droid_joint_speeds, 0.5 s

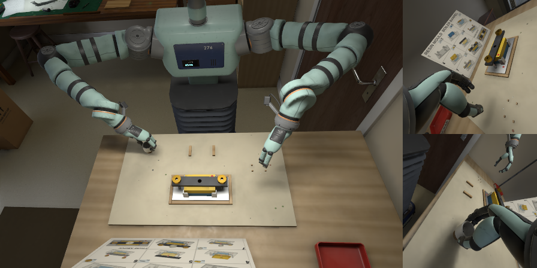R joints 72 88 -72 126 115 -46 -10, 408 -204 930, 0 0 -100, 35 94 0, 29, tips 13 19 104, 20 61 105, 5 61 105. L joints 99 82 -84 113 104 -58 42, 523 214 1030, -1 0 -100, -86 51 1, 36, tips 12 -15 105, 20 -64 105, 6 -64 105. Torso joints 223. Base. Camera 907 63 1683, -59 -7 -81, -2 100 -7

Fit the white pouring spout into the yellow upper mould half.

[0.14, 0.06, 0.08, 0.02, 0.21, -0.16, 0.06, 0.82, 0.000, 0.000, 0.000, 0.000, 0.000, 0.000, 0.000, 0.000, 0.000, 0.00, 0.00, 0.00, 0.00, 0.00, 0.00, 0.00, 0.55, 0.000, 0.000, 0.000, 0.000, 0.000, 0.000, 0.000, 0.000, 0.000, 0.000, 0.000, 0.000, 0.000]
